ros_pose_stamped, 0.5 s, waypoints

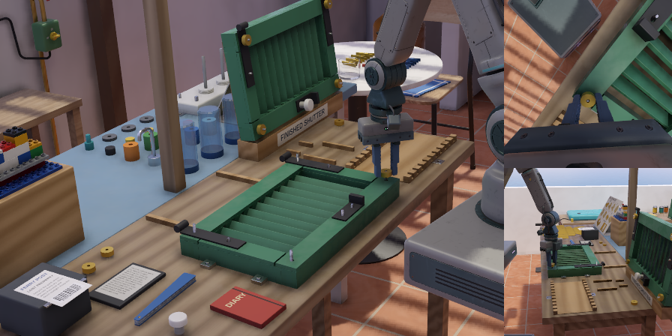R 419 -77 849, 0 -1 -100, 61 79 -1, 26. Base. Camera -575 1304 1608, 66 -64 -40, -72 -69 -6
pose: {position: {x: 0.4193, y: -0.0772, z: 0.8492}, orientation: {x: 0.324, y: 0.946, z: -0.004, w: 0.001}}
gripper: {position: 0.0256}
base: {forward: 0.0000, left: 0.0000, turn_left: 0.000}

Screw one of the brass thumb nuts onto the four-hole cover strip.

pose: {position: {x: 0.4195, y: -0.0772, z: 0.8431}, orientation: {x: 0.332, y: 0.943, z: -0.004, w: 0.001}}
gripper: {position: 0.0001}
